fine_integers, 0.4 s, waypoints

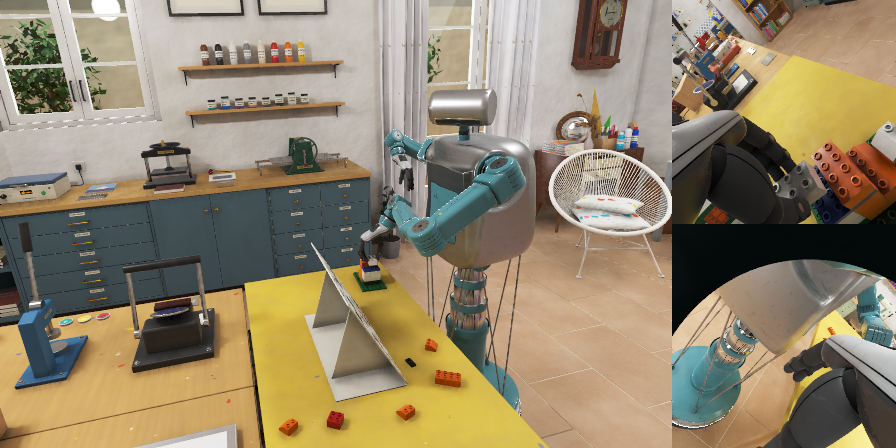R 102 -398 290, 1 0 -100, 0 100 0, 96, tips 15 -12 123, 21 106 124, 4 106 125. L 392 -49 121, 0 0 -100, -100 8 0, 27, tips 15 -24 125, 22 -65 126, 4 -67 125. Base. Camera 853 1319 756, -22 -92 -33, -97 25 -5
10228,-39841,29047,-14,31358,-4,9600,1508,-1200,12308,2116,10566,12424,408,10621,12531,39175,-4881,12056,-21323,23050,65,2662,1455,-2447,12455,2152,-6527,12596,431,-6693,12513,0,0,0

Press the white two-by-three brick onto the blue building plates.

10229,-39839,29046,-10,31357,-1,9600,1501,-1190,12311,2123,10560,12426,403,10617,12532,39242,-4981,10873,-21980,22550,70,1165,1755,-4147,12055,2088,-5310,12250,438,-6263,12360,-1,-17,0
